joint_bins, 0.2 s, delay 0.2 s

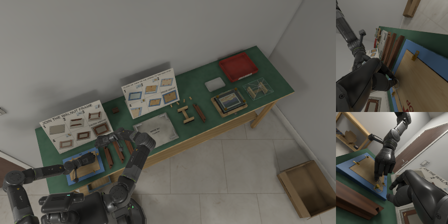R joints 85 49 -127 82 11 42 46, 465 -168 69, 18 46 -87, 4 88 47, 4, tips 15 34 124, 15 60 126, 6 44 74, -10 40 66, -22 39 60. L joints 86 12 -129 95 -11 -15 62, 426 -94 32, 50 -20 -84, 20 97 -11, 0, tips 15 -41 124, 17 -51 125, 7 -45 63, -10 -43 56, -22 -42 51. Torso joints 391. Base. Camera -244 -359 1709, 41 -21 -89, -43 -90 1

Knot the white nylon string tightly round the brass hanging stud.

128 128 128 127 128 129 128 9 128 128 128 128 128 128 128 128 128 128 128 128 128 128 128 134 117 119 107 139 166 139 0 128 128 128 128 128 128 128 128 128 128 128 128 128 128 128 128 128 128 128
